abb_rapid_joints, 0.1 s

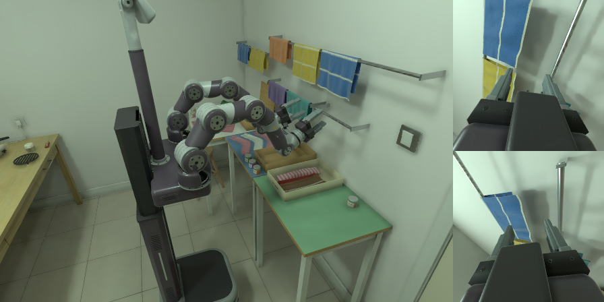R joints -10 36 42 72 0 -85 90, 675 -79 427, 89 16 42, 41 8 -91, 65. L joints -9 36 42 73 0 -86 -90, 674 98 421, 90 -13 40, 40 -7 -91, 65. Torso joints 785. Base. Camera -16 -1033 927, 21 84 -50, 96 -28 -6
T_ROB_R: MoveAbsJ [-10.1,36.4,42.0,72.2,-0.2,-85.5,90.3], vmax, fine, tool0;
T_ROB_R: g_MoveTo 64.9;
T_ROB_L: MoveAbsJ [-8.5,36.1,42.3,73.4,0.1,-85.8,-89.7], vmax, fine, tool0;
T_ROB_L: g_MoveTo 64.9;
Set_torso [785.1];
Set_base [0.0,0.0,0.0];

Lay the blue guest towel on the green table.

T_ROB_R: MoveAbsJ [-9.8,44.5,37.5,61.9,0.1,-87.2,90.3], vmax, fine, tool0;
T_ROB_L: MoveAbsJ [-8.2,44.9,37.6,62.2,0.3,-87.5,-89.6], vmax, fine, tool0;
Set_base [0.0,0.1,0.0];
